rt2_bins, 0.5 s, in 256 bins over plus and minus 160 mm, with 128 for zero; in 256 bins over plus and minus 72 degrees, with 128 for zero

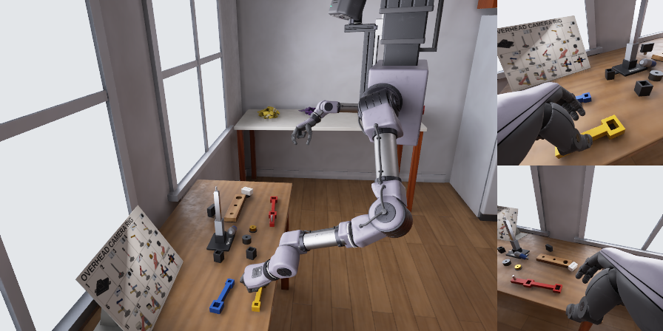R 451 -359 299, -7 46 -88, 99 16 0, 48, tips 15 16 124, 23 78 126, 5 79 125, -11 40 66, -27 38 59. L 357 474 68, 11 -41 -91, -97 -25 0, 34, tips 15 -22 125, 23 -72 125, 5 -72 125, -11 -40 67, -27 -38 60. Base. Camera -44 1338 897, 40 -83 -38, -91 -41 -5

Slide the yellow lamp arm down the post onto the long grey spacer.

0 128 128 128 128 128 128 128 128 128 128 128 128 128 128 128 128 128 128 128 128 128 128 129 123 112 128 128 128 163 128 128 128 128 128 128 128 128 128 128 128 128 128 128 128 128 128 128
